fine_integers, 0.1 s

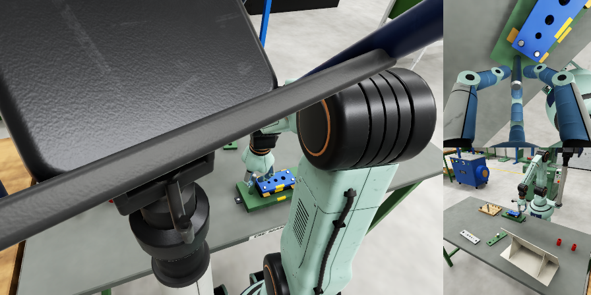R 290 -68 113, 4 -4 -100, -100 -5 -4, 22, tips 0 -19 146, 16 9 145, -16 9 146. Base. Camera -119 211 759, 64 -25 -73, -33 -94 3
29043,-6823,11285,22721,-21630,868,2195,0,-1924,14572,1644,926,14535,-1647,912,14550,0,0,0

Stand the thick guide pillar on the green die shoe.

29047,-6823,11288,22723,-21631,869,2546,0,-2042,14655,1794,982,14628,-1802,1088,14645,-5,7,0
